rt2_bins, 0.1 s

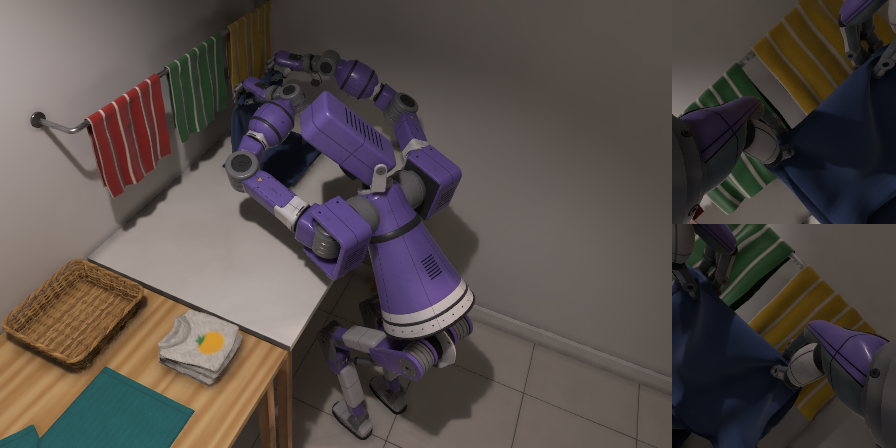R 763 -126 1105, 61 25 -75, 57 52 63, 0, tips 25 42 122, 23 60 127, 5 54 125, -12 49 122. L 693 43 1103, 61 26 -75, -75 -12 -65, 2, tips 18 -40 124, 23 -57 127, 3 -56 126, -13 -50 123. Base. Camera -624 902 2032, 51 -52 -69, -67 -74 5

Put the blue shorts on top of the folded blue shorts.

0 125 127 125 127 129 130 255 128 128 128 128 128 128 128 128 128 128 128 128 125 127 125 128 129 128 255 128 128 128 128 128 128 128 128 128 128 128 128 128 128 128
